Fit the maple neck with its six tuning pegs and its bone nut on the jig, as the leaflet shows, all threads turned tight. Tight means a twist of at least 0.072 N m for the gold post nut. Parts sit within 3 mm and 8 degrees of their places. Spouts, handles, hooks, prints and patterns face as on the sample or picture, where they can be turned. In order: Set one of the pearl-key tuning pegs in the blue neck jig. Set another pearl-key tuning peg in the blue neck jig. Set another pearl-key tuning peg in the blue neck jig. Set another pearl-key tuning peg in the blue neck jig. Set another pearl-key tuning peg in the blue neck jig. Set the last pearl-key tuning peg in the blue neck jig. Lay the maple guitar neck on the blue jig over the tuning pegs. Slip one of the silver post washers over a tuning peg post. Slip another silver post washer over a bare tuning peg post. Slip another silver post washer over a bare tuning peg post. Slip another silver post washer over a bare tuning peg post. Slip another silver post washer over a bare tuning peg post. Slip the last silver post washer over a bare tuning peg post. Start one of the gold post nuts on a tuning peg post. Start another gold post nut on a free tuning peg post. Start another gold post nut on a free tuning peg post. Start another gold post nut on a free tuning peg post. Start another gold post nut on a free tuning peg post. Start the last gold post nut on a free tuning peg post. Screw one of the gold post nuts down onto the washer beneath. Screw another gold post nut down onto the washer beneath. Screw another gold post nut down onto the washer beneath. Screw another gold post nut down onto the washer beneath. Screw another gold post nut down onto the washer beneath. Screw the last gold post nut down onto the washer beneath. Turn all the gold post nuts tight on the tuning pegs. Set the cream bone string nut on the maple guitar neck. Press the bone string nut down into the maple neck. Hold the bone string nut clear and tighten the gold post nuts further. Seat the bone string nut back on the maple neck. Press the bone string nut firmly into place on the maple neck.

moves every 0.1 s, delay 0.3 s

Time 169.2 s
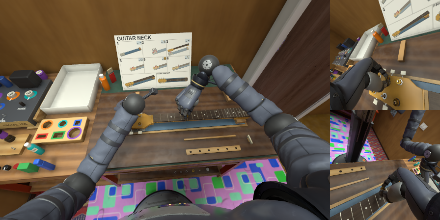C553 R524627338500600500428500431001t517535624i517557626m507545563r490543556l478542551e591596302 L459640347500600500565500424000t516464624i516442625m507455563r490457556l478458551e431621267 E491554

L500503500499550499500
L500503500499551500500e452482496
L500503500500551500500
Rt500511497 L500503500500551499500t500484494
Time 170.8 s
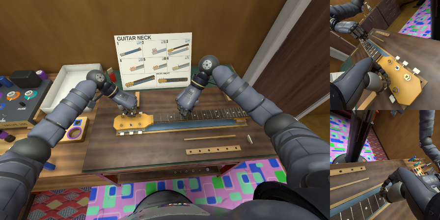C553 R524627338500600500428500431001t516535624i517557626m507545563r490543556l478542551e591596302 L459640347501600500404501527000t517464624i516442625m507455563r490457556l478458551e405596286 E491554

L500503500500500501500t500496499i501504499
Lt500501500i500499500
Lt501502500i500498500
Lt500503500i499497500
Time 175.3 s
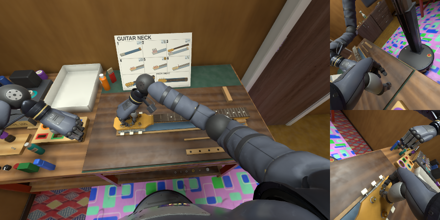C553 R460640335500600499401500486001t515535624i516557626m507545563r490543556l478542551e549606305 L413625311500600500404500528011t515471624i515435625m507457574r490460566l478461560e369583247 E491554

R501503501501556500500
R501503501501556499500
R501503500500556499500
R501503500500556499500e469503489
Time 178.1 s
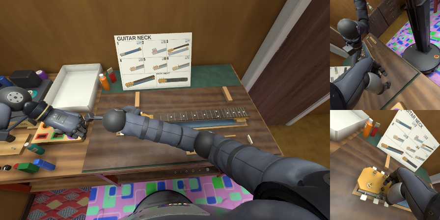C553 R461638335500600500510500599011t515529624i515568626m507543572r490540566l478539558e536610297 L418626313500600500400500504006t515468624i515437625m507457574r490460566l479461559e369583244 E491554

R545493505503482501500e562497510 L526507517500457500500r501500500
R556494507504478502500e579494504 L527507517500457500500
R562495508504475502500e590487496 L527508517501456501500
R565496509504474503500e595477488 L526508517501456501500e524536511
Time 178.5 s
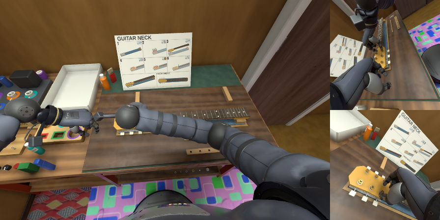C553 R473633337499600504493496600011t515528624i515566626m507543574r490540566l478539560e554607303 L428629320500600499416499446010t515471625i515436626m507457574r490460566l478461560e369585240 E491554

R565498508504474503500 L526507518501456500500
R565500508503473504500 L525507518501456500500
R564501508503474504500 L524507517501457501500
R558500508502477504500 L520506513501465501500
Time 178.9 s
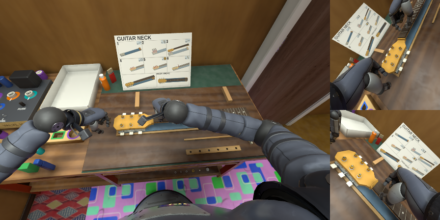C553 R503631340492599509452488587011t515528624i515566626m507543574r490540566l478539560e593599298 L440632328501600499472500404010t515471625i515436626m507457574r490460566l478461560e378599245 E491554

R552501508502479504500e545447478 L515505510500474501500
R546501508502481504500 L510504507500481501500
R539501507501485503500 L506503505500488501500
R534501506500487503500 L503502503500493501500
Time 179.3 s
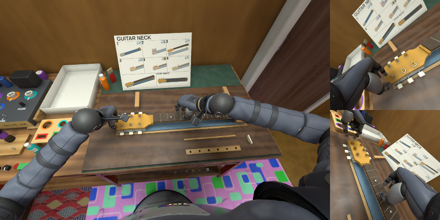C553 R524631342484598508428483568011t515528624i515566626m507543574r490540566l478539560e619577285 L447634333501600500516500401010t515471625i515436626m507457574r490460566l478461560e396613254 E491554

R532501505500487503500 L502502502499495500500
R533501506501486503500 L503502501500496500500
R537502506500484503500e504505488
R541501506500482503500e502512488
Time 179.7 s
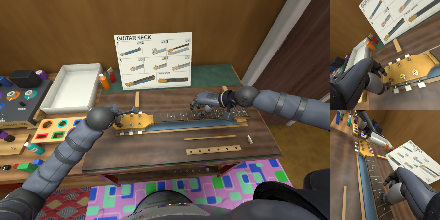C553 R540631345479598506417479551011t515528624i515566626m507543574r490540566l478539560e627566279 L449634334500600500529500404010t515471625i515436626m507457574r490460566l478461560e403615257 E491554

R545501506500480504500
R553501508500477505500
R556501509500477505500
R549501508500479504500
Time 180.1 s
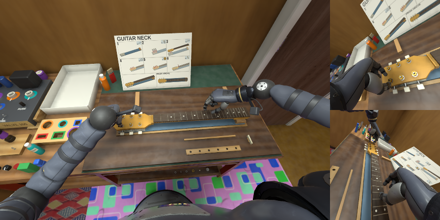C553 R560631347472596499407473525011t515528624i515566626m507543574r490540566l478539560e628570275 L450634335500600500531500405010t515471625i515436626m507457574r490460566l478461560e403616258 E491554

R538501506499483503500
R524501504499488502500
R513501502499493500500
hold
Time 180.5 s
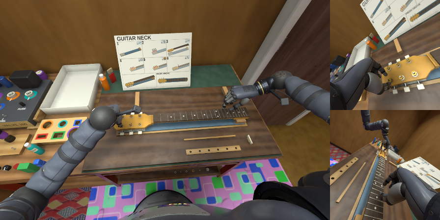C553 R578631349467594491406467501011t515528624i515566626m507543574r490540566l478539560e623575282 L450634334500600500531500405010t515471625i516436626m507457574r490460566l478461560e403616257 E491554

R501502500
hold
R500501500
Rt502501500i500502500
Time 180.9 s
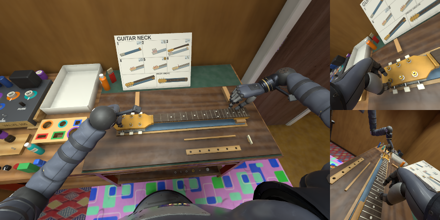C553 R582631350468594489406467495011t515528624i515566626m507543574r490540566l478539560e621576285 L450635334500600500531500405010t515471625i515436626m507457574r490460566l478461560e403616258 E491554

Rt522508499i499518500m499501512r500499503
Rt544528488i502546494m497521541r499505528l500499510
Rt547546472i507563480m496571548r495541553l495514535
Rt526557459i508553475m496602516r494587539l484555541
Rt499550460i509528482m501582489r494596501l481579515
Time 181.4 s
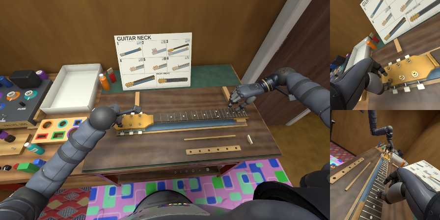C553 R582631350468594489406467496014t539537623i514587626m506545592r490538575l478539562e621576285 L450634334500600500531500405010t515471625i516436626m507457574r490460566l478461560e403616257 E491554

Rt488531474i506510491r497558483l485563492
Rt490512490i503500500m502509493l495527486
Rt499496504i496485513m500486509r500497502l500505495
Rt497482512i491454524m499441518r502466515l502486509
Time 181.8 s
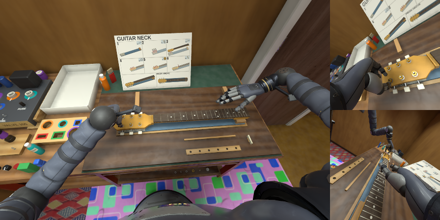C553 R582631350468594489406467496027t560602574i525639603m504648608r483638605l459616592e621576285 L450634334500600500531500405010t515471625i516436626m507457574r490460566l478461560e403616257 E491554

Rt487469513i492426520m501406490r505419503l509449512
Rt474459505i497429507m502419456r506414467l516426484
Rt470461495i501457498m501459451r505444447l515442461
Ri501485497m501490474l511476460
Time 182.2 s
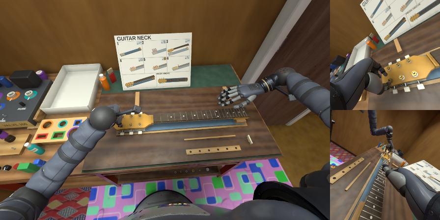C553 R582631350468594489406467496000t553585587i517593627m505585624r485596620l463597602e621576285 L450634334500600500531500405010t515471625i516436626m507457574r490460566l478461560e403616257 E491554

Ri500496499m501499492
Rt496496498i500498499m500499498r500499496l501500494
R500503500t497498499i500497499
R500507500t497498499i500498499r500500499
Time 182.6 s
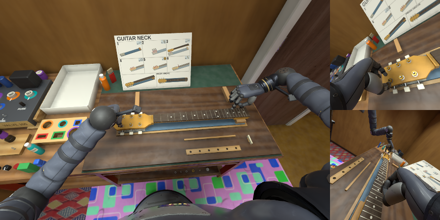C553 R582631350468594489406467496000t524547582i517552626m506544576r490540568l477538562e621576285 L450634334500600500531500405010t515471625i516436626m507457574r490460566l478461560e403616257 E491554

R500512500t499499499
R500516500t499500499
R500515500
R500511500i500502501
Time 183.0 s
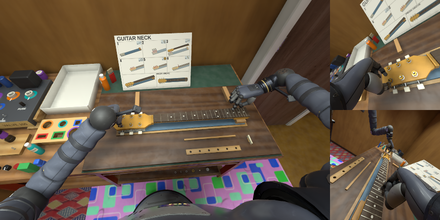C553 R582633350468594488406467496000t522544581i517546624m506543575r490540566l478539560e620577285 L450634334500600500531500405010t515471625i515436626m507457574r490460566l478461560e403616258 E491554

R500507500
R499506500
hold
R500504500
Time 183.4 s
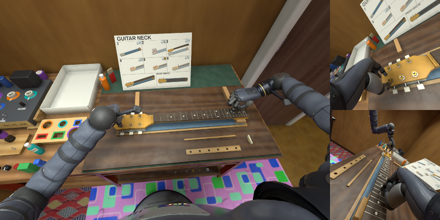C553 R582638350468594488406467496000t521544580i518547624m506543575r490540566l478539560e619579286 L450634334500600500531500405010t515471625i516436626m507457574r490460566l478461560e403616257 E491554

Ri499502501
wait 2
L500506501500499500500
R500505500 L499511501500498500500
L500514501499498500500
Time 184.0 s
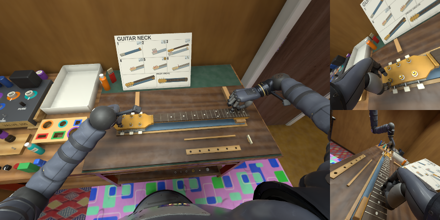C553 R582638350468594489406467495000t521544580i517547624m506543575r490540566l478539560e619579286 L450634335500600500531500405010t515471625i516436626m507457574r490460566l478461560e404616258 E491554

L500513501t500495500i500506500
L500508501500500500500t500495499i500505499l501500499
L500504500500501500500t501491498i501510497m500500498r500500498l501500498
L500502500500502500500t500498499i500503499m499500500r499500500l501500500
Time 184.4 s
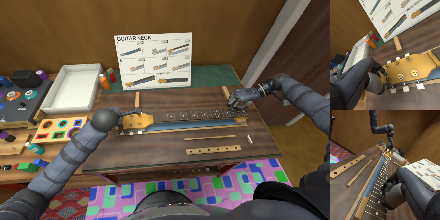C553 R582638350467594489406467495000t521544580i517547624m506543575r490540566l478539560e619579286 L450639335500600500533500406008t515470625i515437626m507457574r490460566l478461560e404617256 E491554

L500502501500504500500t500494499i501507499m500500499r500500499l500500499
L500501501500512500500t501490497i502511497m500500497r500500497l500500498
L500501501500523500500t501488496i502513495
L500502501500536500500t501489497i502511496m500500497r500500497l501500497
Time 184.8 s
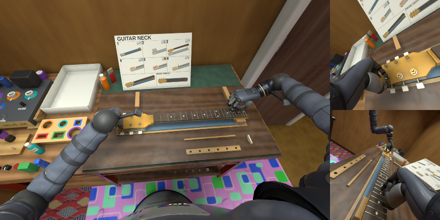C553 R582638350467594489406467495000t521544580i517547624m506543575r490540566l478539560e619579286 L450640335500600500530500405002t515466624i516442625m506457573r490460565l479461559e403617256 E491554

L500502501500546500500t501491497i502509497m500500497r500500497
L500502500500550499500m500500497l501499498
L500502500500549499500t501491498m500500497r500500497l500500498
L500502501499546499500i501509497m500500497l500500498
